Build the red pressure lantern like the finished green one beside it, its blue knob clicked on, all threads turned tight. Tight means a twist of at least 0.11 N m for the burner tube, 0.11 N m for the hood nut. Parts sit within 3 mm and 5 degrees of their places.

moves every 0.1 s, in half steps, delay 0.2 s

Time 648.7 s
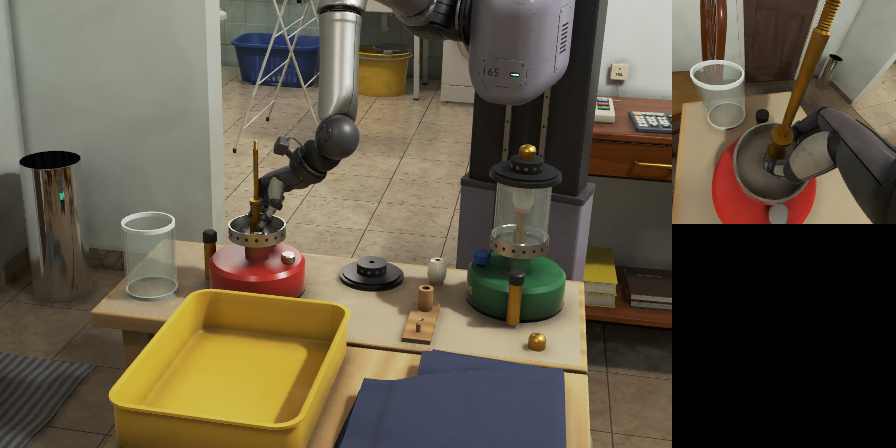C522 R471649627455584468458512590010t511522604i513551605m505537553r491536547e508552662

R504498496499530499500
hold
hold
hold
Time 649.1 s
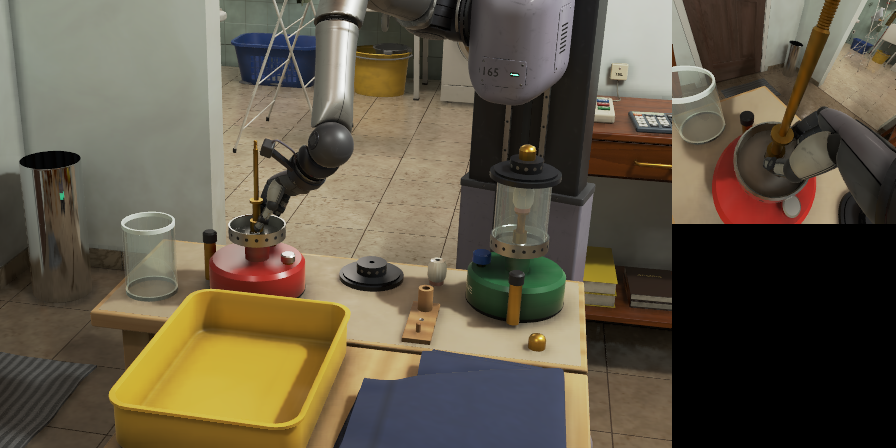C522 R471649627449584481482512598009t512523604i513552605m505537553r491536547e508556661

R501498499500500500500
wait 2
R501498499500496500500t504509498i501492498
R501498499500494500500t501503499i500497499
R501498499500492500500t500499500i500501500
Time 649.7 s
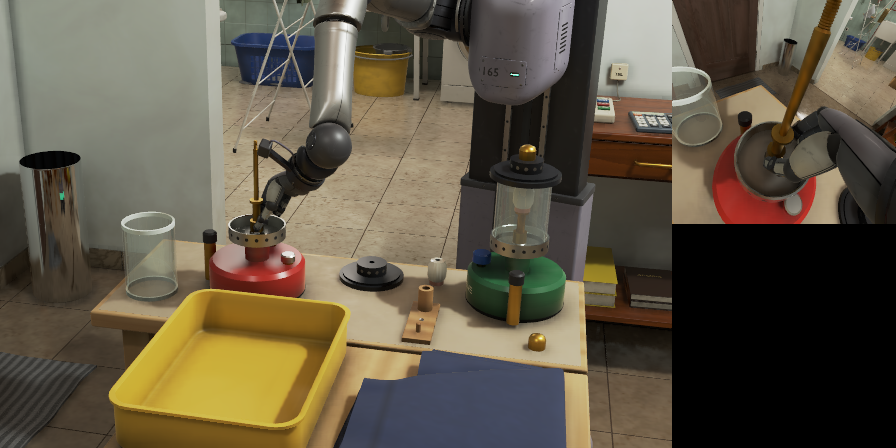C522 R471649627449584481484512598009t512523604i513552605m505537553r491536547e508556661

R500498500500490500500t500497500i500502500
R501500501500482500500t500496500i500502500
R500500503500470500500t500495500i500503500
R499498504500444500500t500497500i500506499m500500502r500499504
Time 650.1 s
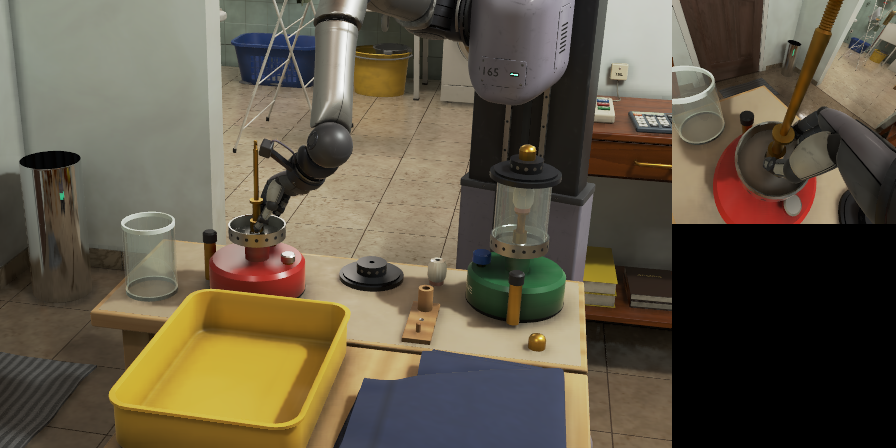C522 R471649627450584479479512597012t512521604i513555606m505537553r491536547e508555661

R497498506500420500500m500499506r500498505
R496498507500402500500t501500500i500503500m500499507r500498506
R496498507500394500500m500499506r500499504
R497498506501390499500m500500504r500500503
